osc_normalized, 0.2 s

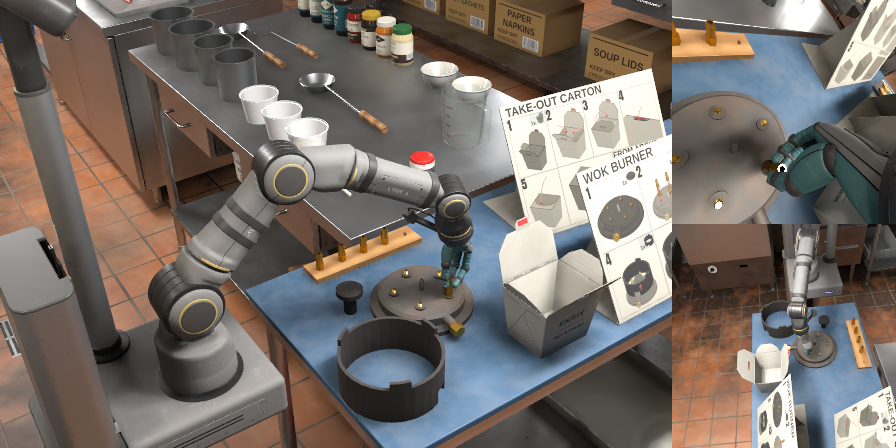R 558 -64 951, -35 -10 -93, 89 27 -37, 11, tips 13 28 104, 20 50 105, 6 53 106. Base. Camera -234 -1020 1906, 42 72 -55, 85 -53 -5

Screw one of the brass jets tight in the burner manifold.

[0.000, -0.001, 0.005, 0.000, 0.003, -0.703, 1.00, 0.000, 0.000, 0.000, 0.000, 0.000, 0.000, 0.000, 0.000, 0.000, 0.000, 0.000, 0.000]
